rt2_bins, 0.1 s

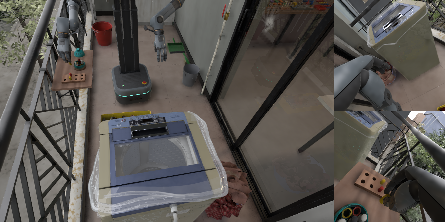R 535 -475 922, 7 -2 -100, 97 -24 8, 4, tips 17 38 123, 25 59 124, 6 58 124, -13 41 58. L 620 116 946, 0 0 -100, -100 0 0, 96, tips 17 13 122, 29 -106 123, 6 -107 125, -18 -107 121. Base. Camera 1742 -235 1770, -58 25 -77, 29 95 9

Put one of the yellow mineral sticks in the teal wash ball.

0 115 135 127 128 128 128 255 128 128 128 128 128 128 128 128 128 128 128 128 128 128 128 128 128 128 0 128 128 128 128 128 128 128 128 128 128 128 128 128 128 128
